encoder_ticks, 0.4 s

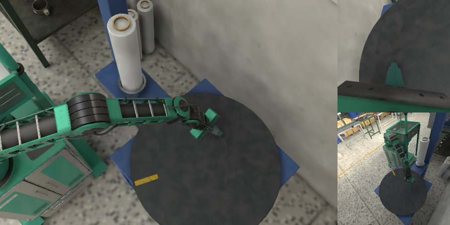R joints -59 65 8 67 12 14 54, 702 725 643, 33 43 -84, 8 -90 -43, 0. Camera 849 251 1896, -27 27 -92, 67 74 2
1371,2793,2135,2813,2189,2203,2659,0

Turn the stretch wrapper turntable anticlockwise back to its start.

1360,2747,2153,2936,2209,2139,2689,1
